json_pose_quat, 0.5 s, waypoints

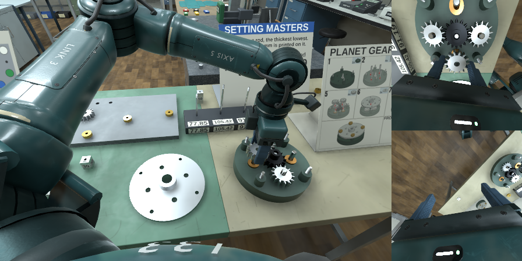R 382 -291 334, 0 0 -100, 0 100 0, 110. L 442 64 92, 0 0 -100, -91 -41 0, 54. Base. Head 30 43. Camera 101 42 445, 63 37 -69, 51 -86 0
{"right": {"position": [0.382, -0.291, 0.334], "rotation": [0.000, 0.000, 1.000, 0.000], "gripper": 0.110}, "left": {"position": [0.442, 0.064, 0.092], "rotation": [0.001, 0.839, -0.544, 0.003], "gripper": 0.054}, "base": [0.000, 0.000, 0.000], "head": [0.532, 0.756]}

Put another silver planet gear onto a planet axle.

{"left": {"position": [0.442, 0.065, 0.080], "gripper": 0.044}, "head": [0.531, 0.755]}
